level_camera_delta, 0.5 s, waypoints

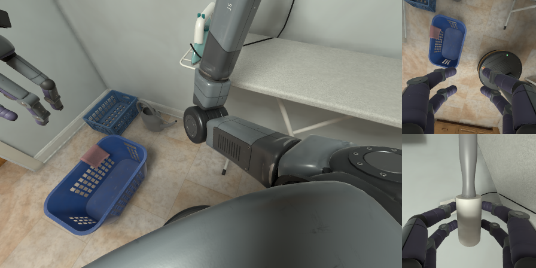R 221 58 592, 63 40 66, -40 90 -16, 45, tips 22 -32 175, 22 33 175, -22 32 175, -22 -32 175. L -362 253 238, -1 100 -4, 99 1 -16, 54, tips 22 37 176, 22 -36 176, -22 -36 176, -22 36 176. Camera 1239, 0 83 56, 100 0 0

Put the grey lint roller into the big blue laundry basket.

R403482497514497482485t500515495i500478493m500478493r500522493 L544538506499512499501t500500500i500499500m500499500r500501500
